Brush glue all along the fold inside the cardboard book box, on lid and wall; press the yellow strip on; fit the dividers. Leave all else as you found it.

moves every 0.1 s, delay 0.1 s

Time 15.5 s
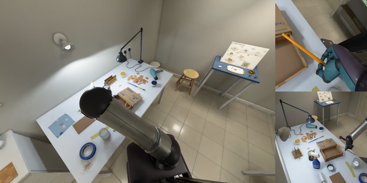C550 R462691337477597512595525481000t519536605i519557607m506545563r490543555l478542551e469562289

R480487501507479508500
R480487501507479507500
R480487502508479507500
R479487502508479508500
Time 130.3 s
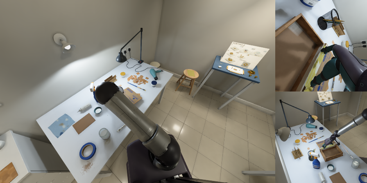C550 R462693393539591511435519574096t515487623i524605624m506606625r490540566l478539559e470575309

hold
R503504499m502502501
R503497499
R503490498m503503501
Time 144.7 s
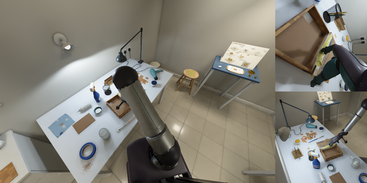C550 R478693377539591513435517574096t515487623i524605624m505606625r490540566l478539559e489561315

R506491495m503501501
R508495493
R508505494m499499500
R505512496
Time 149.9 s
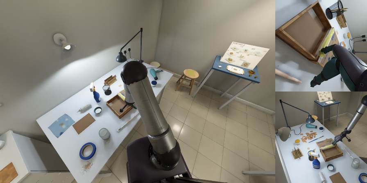C550 R486693370539591511435519574096t515487623i524605624m506607625r490540566l478539559e498556317

hold
hold
R503501498m502502501e495500497
R503493498e494495489
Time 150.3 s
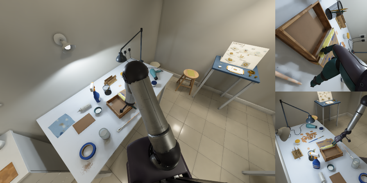C550 R486694370539591513435517574096t515487623i524605624m505605624r490540566l478539559e499557319

R504490497m503502502e495492487
R505492495e499493492
R506499495m500499500e502499500
R504509496e502506509
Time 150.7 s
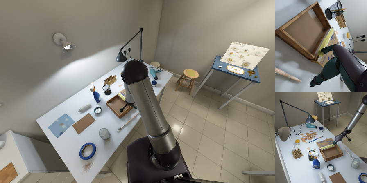C550 R487691369539591511435519574096t515487623i524605624m508607626r490540566l478539559e499555316

R502513498e501509511
Re500507508
Rm501502500
hold
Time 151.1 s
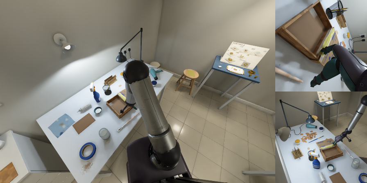C550 R487693369539591513435517574096t515487623i524605624m505604625r490540566l478539559e500557319

R503501498m502504501
R503493499
R504490498m503504501
R505492496m502503500
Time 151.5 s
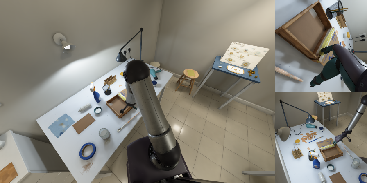C550 R488692368539591512435518574096t515487623i524605624m507607626r490540566l478539559e500555317

R506500494m500500499
R505510496m499499499e501506509
R503513498e499509511
Rm499499500e499507508
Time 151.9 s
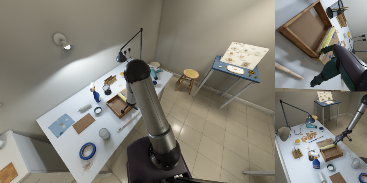C550 R489693367539591511435519574096t515487623i524605624m506607625r490540566l478539559e501555317

hold
Rm502501501
R503500498m503502501
R503493498
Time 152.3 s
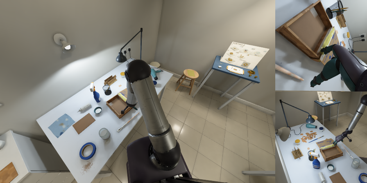C550 R488693367539591513435517574096t515487623i524605624m505605625r490540566l478539559e501556319

R504490497m503502501
R505492495m502501501
R507500494m500499500
R505509496m499499500e501506508
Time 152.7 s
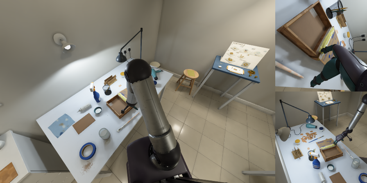C550 R490691366539591511435519574096t515487623i524605624m508607626r490540566l479539559e502554317

R503512498e499509511
R501509499e498507507
Re499505505
hold
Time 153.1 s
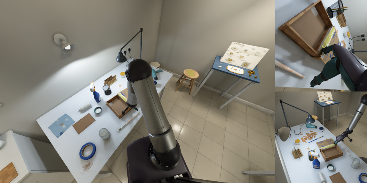C550 R490693366539591513435517574096t515487623i524605624m505604625r490540566l478539559e502556320

R503501498m502503500
R503493498m503504500
R503489499
R502490499
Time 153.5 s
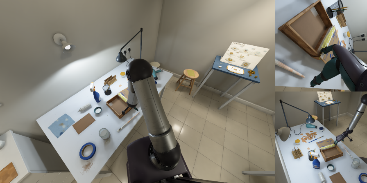C550 R490692366539591512435518574096t515487623i524605624m507608625r490540566l478539559e503554317

Rm500499500
Rm499499500
hold
Rm499499500
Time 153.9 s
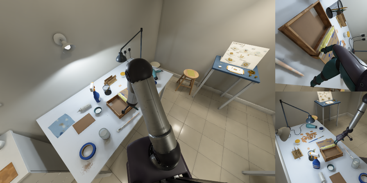C550 R491691365539591511435519574096t515487623i524605624m507607625r490540566l478539559e502553316

R501499500499500501500
R503498501495500505500
R504496502490500510500
R507494503487500513500
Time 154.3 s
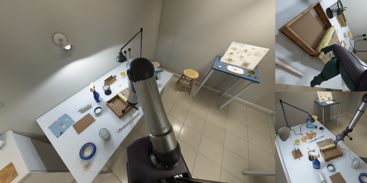C550 R491690366537593508435520573096t515487623i524605624m506606625r490540566l479539559e504553317

R507493504486500514500
R507493504486500514500
R506494504485500515500e551506514
R506495504485500515500e543508512
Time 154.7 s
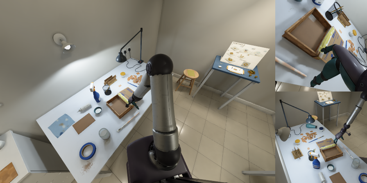C550 R492689366522597492431521570096t515487623i524605624m506606625r490540566l478539559e522553322

R506496504486500515500e534510512
R505501504487500514500e527514514
R505507503489500512500
R503512502493500508500
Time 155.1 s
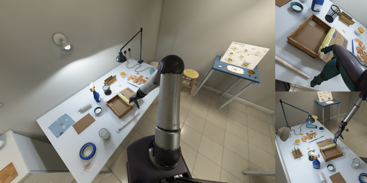C550 R493688367506597476428521566096t515487623i524605624m506606625r490540566l478539559e535556326

R502514500
R501510499
hold
hold
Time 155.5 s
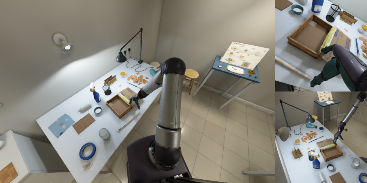C550 R493692368500596472427519565096t515487623i524605624m506606625r490540566l478539559e539561331

R500501498m500501501
R500496498
R500490499
R498491501499500499500
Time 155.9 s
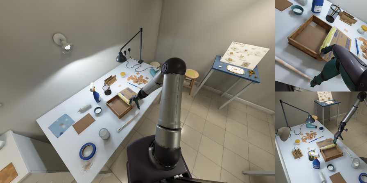C550 R493691367500596472427519565096t515487623i524605624m506607626r490540566l478539559e539560330

R495496504
R496505504
R498510502
R500508500
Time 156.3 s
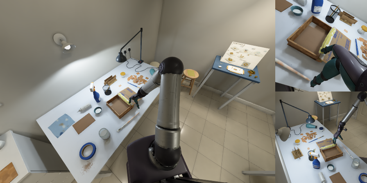C550 R492691369501596471427520565096t515487623i524605624m506607626r490540566l478539559e537560330

R501504499
Rm500501500
R501502498
R501496498
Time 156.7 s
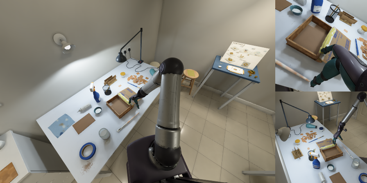C550 R492692369500596472427519565096t515487623i524605624m507605625r490540566l478539559e538561331

R500491498
R497491501
R494496504e494500500
R495504505
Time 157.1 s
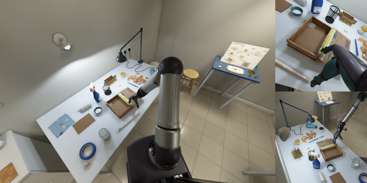C550 R491690369501596471427520565096t515487623i524605624m506607625r490540566l478539559e536559330

R498510502
R500509500
hold
hold
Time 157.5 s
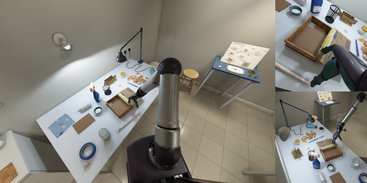C550 R490692371501596472427520565096t515487623i524605624m506606625r490540566l478539559e536561332

R501502498
R501496498
R500491498
R497491502
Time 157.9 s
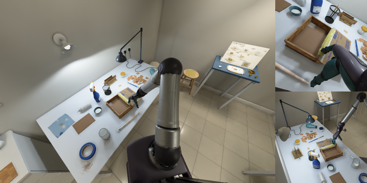C550 R490691370500596472427520565096t515487623i524605624m507606625r490540566l478539559e536561332

R494496505
R495504505
R498510503
R500509500
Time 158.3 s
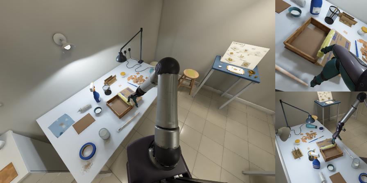C550 R489691372501596471427520565096t515487623i524605624m506607625r490540566l478539559e533561332

hold
hold
R500502498
R501496498
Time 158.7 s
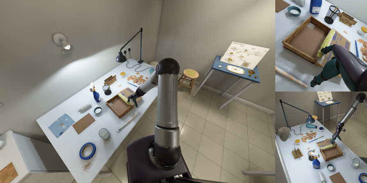C550 R488692373500596472427519565096t515487623i524605624m506605625r490540566l478539559e534562332

R500491498
R498491501m500502500
R495496504m500501500
R496504504m500499500
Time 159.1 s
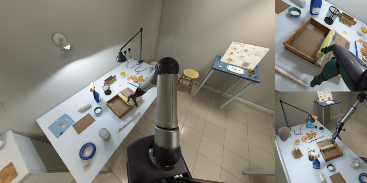C550 R488690373501596471427520565096t515487623i524605624m506607625r490540566l478539559e533560331

R498510503m500499500
R500509500
hold
hold
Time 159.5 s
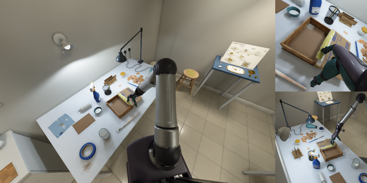C550 R487692374501596472427520565096t515487623i524605624m506605625r490540566l478539559e531562332

R501502498m500502500
R501496498e500498498
R501490498
R500490498m499502500
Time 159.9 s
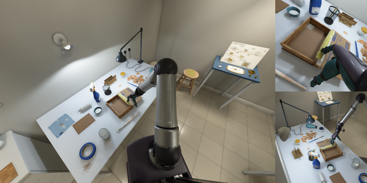C550 R487691374501596471427520565096t515487623i524605624m507607625r490540566l478539559e532562332

R500493499
Rm500499500
Rm500499500
R501499499
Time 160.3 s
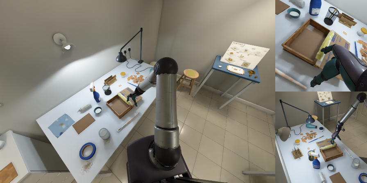C550 R487689374501596471427520565096t515487623i524605624m506606625r490540566l478539559e531561331

hold
R497500503
R490501510
R487505512
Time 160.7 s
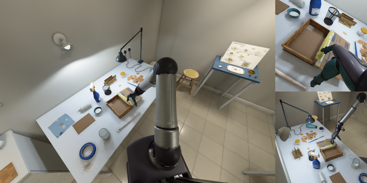C550 R486689374501596471427520565096t515487623i524605624m506606625r490540566l478539559e531561331

R490509509
R496510503
hold
hold
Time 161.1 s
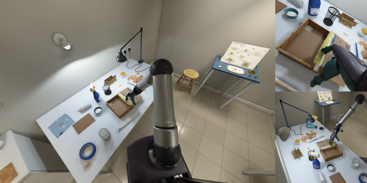C550 R483692378501596471427520565096t515487623i524605624m506605625r490540566l478539559e528564333

hold
R500499498m500501501
R500493498m500502501
R498490500
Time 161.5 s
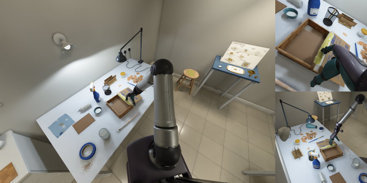C550 R483691377500596472427520565096t515487623i524605624m507606625r490540566l478539559e528563333

R495493504
R495500505m500499500
R496508503
R499509501
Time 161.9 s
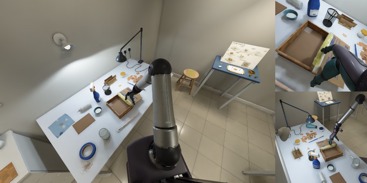C550 R481691379501596471427520565096t515487623i524605624m507607626r490540566l478539559e525564333

hold
R501504499
R501503498m499501500
R501499498m499502500
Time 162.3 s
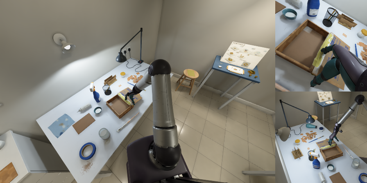C550 R481692380500596472427519565096t515487623i524605624m507605625r490540566l478539559e526565334

R501493498e500496497
R499491500e497495496
R496493504
R494500505
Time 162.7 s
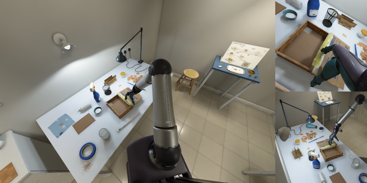C550 R481690379501596471427520565096t515487623i524605624m506607625r490540566l478539559e526564333

R496507504
R499509501m500499500
hold
R501504498
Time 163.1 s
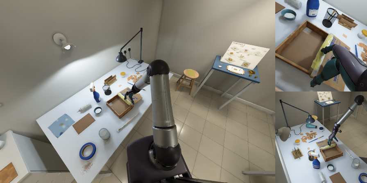C550 R479692381501596472427520565096t515487623i524605624m506606625r490540566l478539559e525565334

hold
R501499498e492499499
R501493498m500501501e489494495
R499490500e488494494
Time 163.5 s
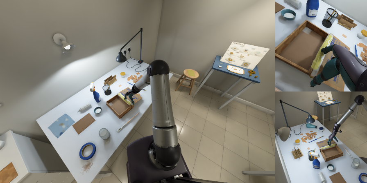C550 R479692381500596472427519565096t515487623i524605624m506606625r490540566l478539559e524566334

R495493503
R494500505
R496507504
R499509502
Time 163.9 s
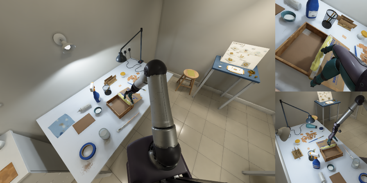C550 R478691382501596471427520565096t515487623i524605624m506607626r490540566l478539559e521565334

R500507499
R501504498
Rm500501500
R501500498
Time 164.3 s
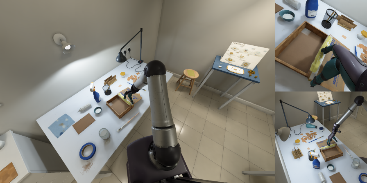C550 R477692383500596472427519565096t515487623i524605624m506605625r490540566l478539559e521566335

R501493498
R499491500m500502500
R496493504
R495500505m499500500
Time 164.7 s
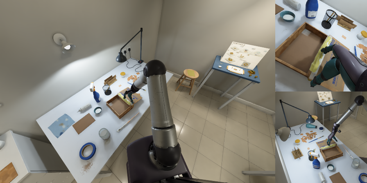C550 R477690383501596471427520565096t515487623i524605624m507607625r490540566l478539559e520565333

R496508504m500499500
R499510501
hold
Rm500501500
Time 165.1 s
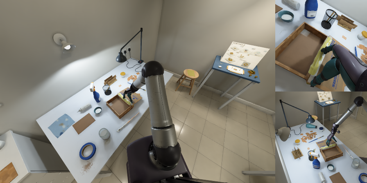C550 R476692385501596472427520565096t515487623i524605624m507605625r490540566l478539559e518567335

hold
R501499498
R501493498m500502501
R501490498
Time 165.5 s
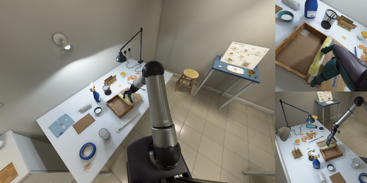C550 R476692384500596472427520565096t515487623i524605624m507606625r490540566l478539559e519567334

R501491499
hold
Rm500499500
hold
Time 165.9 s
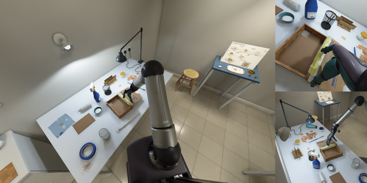C550 R476689384501596471427520565096t515487623i524605624m507607626r490540566l478539559e518565333

hold
R497500503
R495502506
R495507506
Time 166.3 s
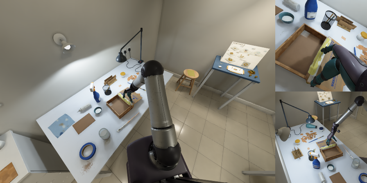C550 R475690385501596471427520565096t515487623i524605624m507606626r490540566l478539559e518565333

R498510503e502510508
R500508500e504508506
Re503505504
R501504498m499501500
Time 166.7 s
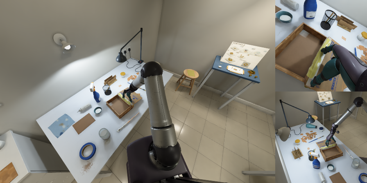C550 R474692387501596472427520565096t515487623i524605624m507605625r490540566l478539559e518568335

R501502498
R501496498m499502500
R501491499
R498491502m499502500
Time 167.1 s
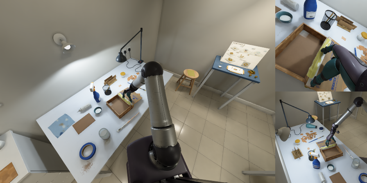C550 R474691386501596472427520565096t515487623i524605624m506607625r490540566l478539559e518567335

R495496505m500500499
R495504505m500499500
R498510503
R500509501
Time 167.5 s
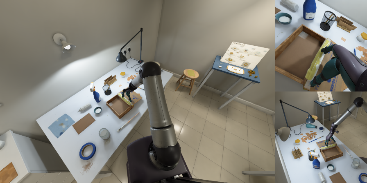C550 R473691388501596471427520565096t515487623i524605624m506606625r490540566l478539559e516568335

hold
Rm500502500
R501502498
R501496498
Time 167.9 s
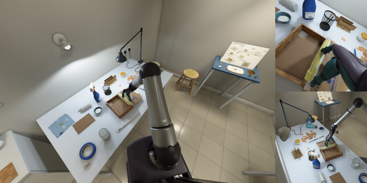C550 R472692389500596472427519565096t515487623i524605624m506604625r490540566l478539559e516569336

R501491498m500503500
R498491502m500503500
R495495505m500501500
R495504505m500499500
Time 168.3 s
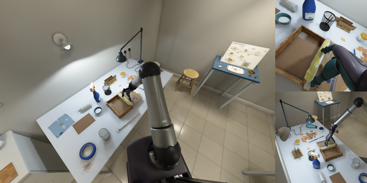C550 R472690389501596471427520565096t515487623i524605624m506608625r490540566l478539559e514568335

R498510503
hold
R501504499
R501503498
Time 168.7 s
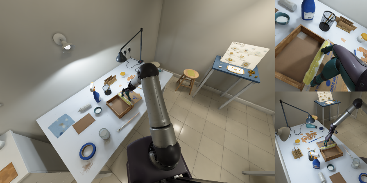C550 R471692390501596472427520565096t515487623i524605624m507606625r490540566l478539559e513570336

R501502498
R501496498m500501501e502499500
R501491499
R498491502m499501501
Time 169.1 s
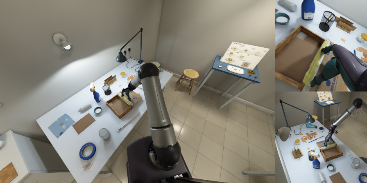C550 R471692390501596472427520565096t515487623i524605624m507606625r490540566l478539559e514570336

R495496505
R495504505m500500499
R498510503
hold
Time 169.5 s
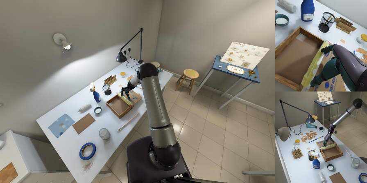C550 R469691392501596471427520565096t515487623i524605624m506606625r490540566l478539559e513570336

R501504499
Rm500501501
R501501498
R501496498
